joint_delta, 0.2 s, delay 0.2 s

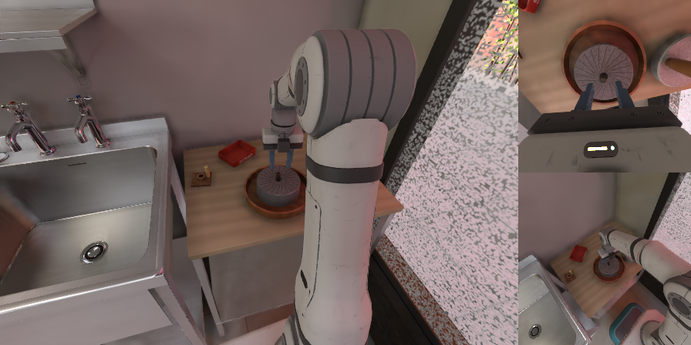R joints 14 16 105 0 60 1, 528 -120 934, 0 0 -100, -27 -96 0, 40. Torso joints 370. Base. Camera 3 124 1409, 71 -24 -66, -31 -95 0

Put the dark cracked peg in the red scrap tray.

R498504509502488502500
